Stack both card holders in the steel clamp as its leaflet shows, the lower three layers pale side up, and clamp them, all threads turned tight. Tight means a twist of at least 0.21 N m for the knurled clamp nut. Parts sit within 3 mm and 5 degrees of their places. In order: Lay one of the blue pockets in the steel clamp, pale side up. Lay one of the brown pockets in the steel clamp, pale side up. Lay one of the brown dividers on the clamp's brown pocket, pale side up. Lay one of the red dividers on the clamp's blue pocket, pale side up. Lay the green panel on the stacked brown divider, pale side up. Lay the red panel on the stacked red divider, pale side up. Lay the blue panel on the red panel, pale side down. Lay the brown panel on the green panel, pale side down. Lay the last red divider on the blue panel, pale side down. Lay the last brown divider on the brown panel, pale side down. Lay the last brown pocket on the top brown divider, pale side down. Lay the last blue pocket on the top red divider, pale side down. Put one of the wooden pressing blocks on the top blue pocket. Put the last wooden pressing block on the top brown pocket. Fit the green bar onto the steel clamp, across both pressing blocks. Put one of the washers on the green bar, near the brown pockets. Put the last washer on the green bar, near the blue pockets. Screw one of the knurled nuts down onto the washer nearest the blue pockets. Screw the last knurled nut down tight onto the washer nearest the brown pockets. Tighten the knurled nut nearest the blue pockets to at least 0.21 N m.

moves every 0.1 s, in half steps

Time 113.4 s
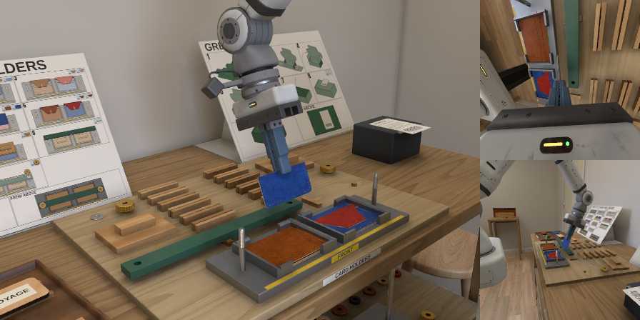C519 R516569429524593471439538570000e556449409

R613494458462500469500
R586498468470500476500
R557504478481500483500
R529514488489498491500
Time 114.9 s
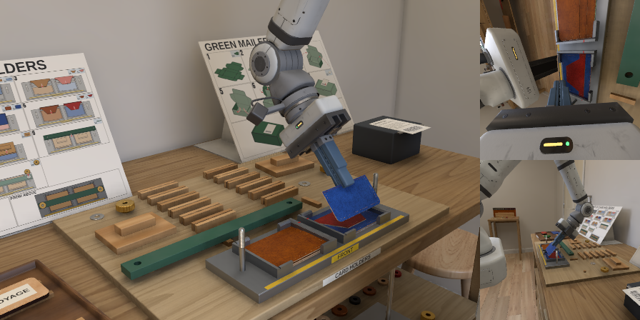C519 R540572420543574449451567556000e556452416

R504514496
R506520494
R506518494
R504514496
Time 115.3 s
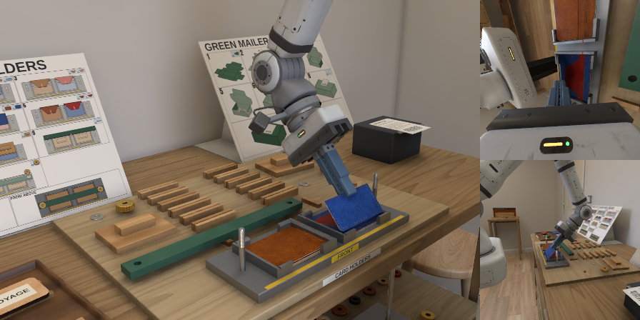C519 R541576419543574449451567556000e555454417

R502510496
hold
hold
R500500500500500500540
R500500500500500500540
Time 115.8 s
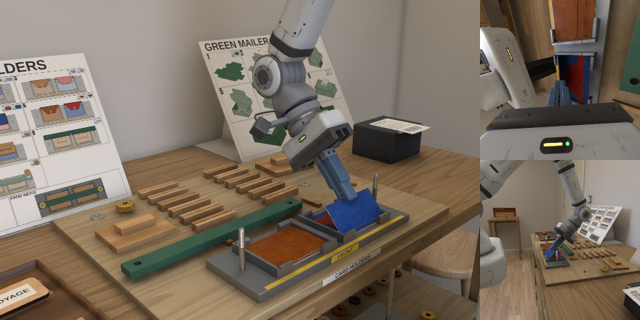C519 R541577419543574449451567556000e554455417

R500500500500500500540
R500500500500500500540
R500500500500500500540
R500500500500500500540
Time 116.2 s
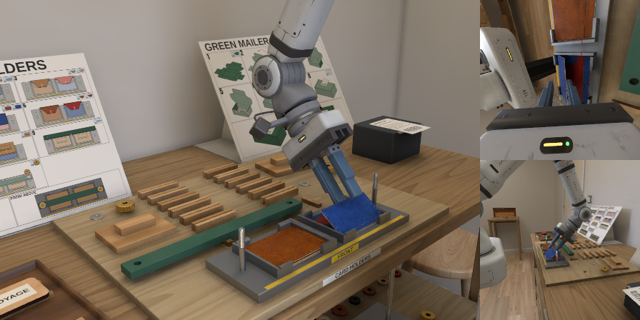C519 R541577419543574449451567556030e554455417

R502500500500500500534
hold
hold
hold
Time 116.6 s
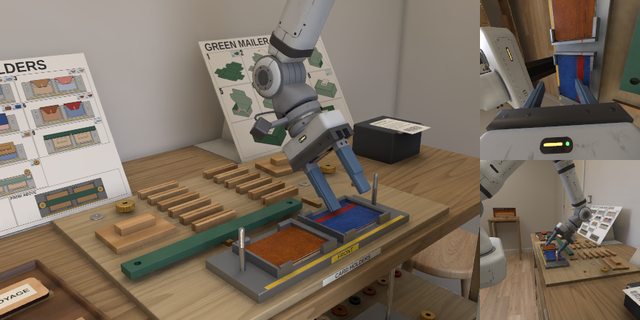C519 R541577419543574449451567556064e554455417

hold
hold
hold
R500488500
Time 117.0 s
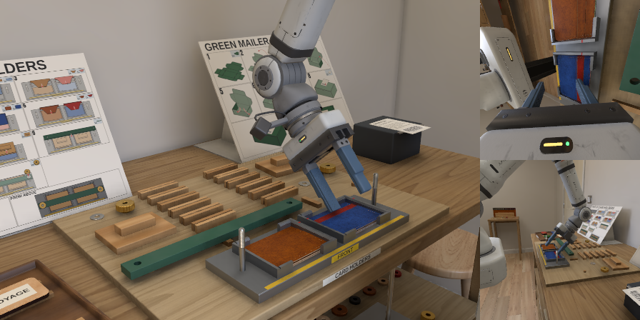C519 R541577419543574449451567556064e554455417

R498478502
R497482514504500504500
R490494535511502509480
R483504567521502519500
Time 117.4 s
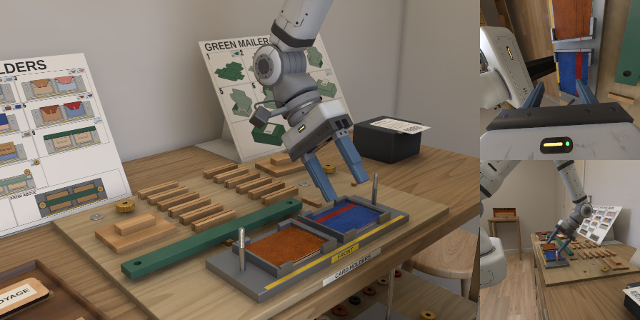C519 R540574422541578452449563559064e557452416

R475506598530502524500
R468506616536504530500
R465506627538504531500
R465504631540502531500
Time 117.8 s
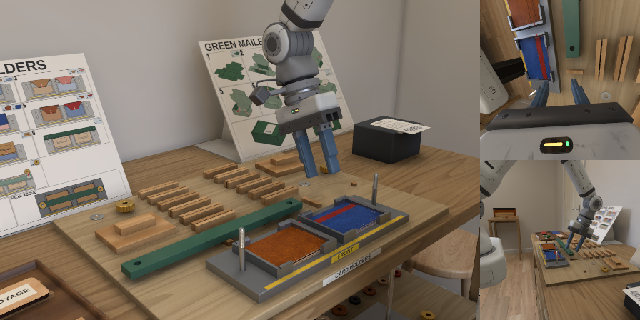C519 R533576446522594472441535572044e563450419

R465502629540502529500
R465502627534504526500
R467502627527504520500
R472502618517504513500
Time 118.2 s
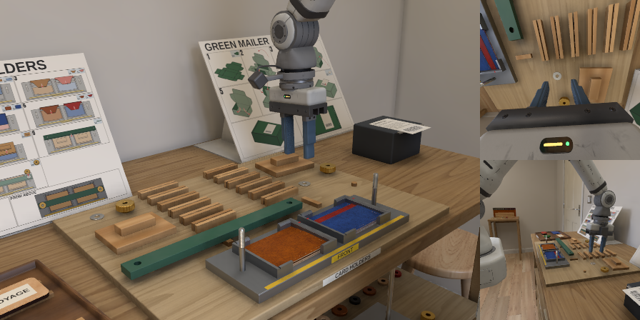C519 R526576474503600496439505579044e566452425

R475500602509502507500
R481500575504502504500
R489502549
R496506522
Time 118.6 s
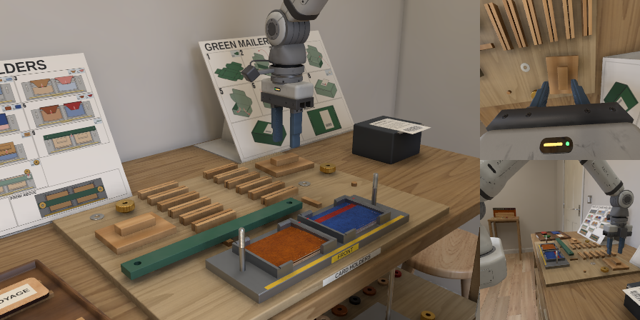C519 R522576491500600499440500580044e565459433

R498510506
hold
hold
R500500500
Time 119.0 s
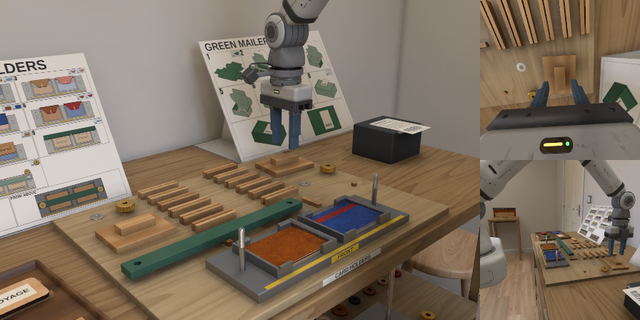C519 R521577492499600500440500580044e564460433

hold
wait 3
R500504500500502500500
R500512500500504500500
R500522500500506500500
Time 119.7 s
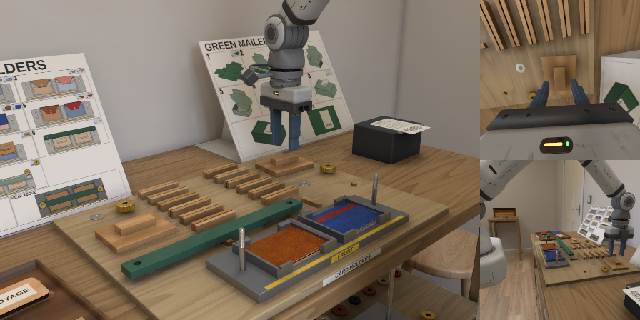C519 R521579492499600500441500581044e564461434

R498530500
R498532500
R500528500
R500516500
